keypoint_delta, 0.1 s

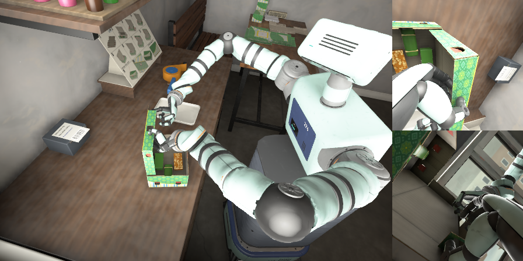R -110 549 580, -83 10 -54, 54 -6 -84, 28, tips 12 11 90, 13 68 91, 5 36 62. L -116 520 483, -79 -7 61, 8 -100 -2, 0, tips 14 -31 90, 17 -41 91, 5 -37 60. Base. Camera 725, 6 71 70, 100 -8 0

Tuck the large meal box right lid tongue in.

R502499474498501504502501497t500500500i500500500m500501500 L500500500500501499500501500t503479486i504518485m500500497
